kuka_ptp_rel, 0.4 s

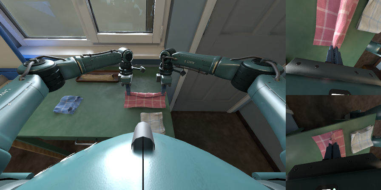R joints 82 22 -94 70 -84 90 -42, 500 -115 823, -25 1 -97, -97 0 25, 2. L joints 81 17 -92 66 95 -91 -40, 502 84 824, -25 0 -97, -97 -1 25, 2. Torso joints 345. Base. Head 0 50. Camera 106 0 1269, 65 0 -76, 0 -100 0

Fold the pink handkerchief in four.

R: PTP_REL {A1 -3.42, A2 -10.88, A3 -0.45, A4 -24.65, A5 1.63, A6 3.18, A7 -14.75}
R: GRIP(3.0)
L: PTP_REL {A1 -3.19, A2 -11.11, A3 0.15, A4 -25.63, A5 0.85, A6 -2.70, A7 -14.31}
L: GRIP(3.0)
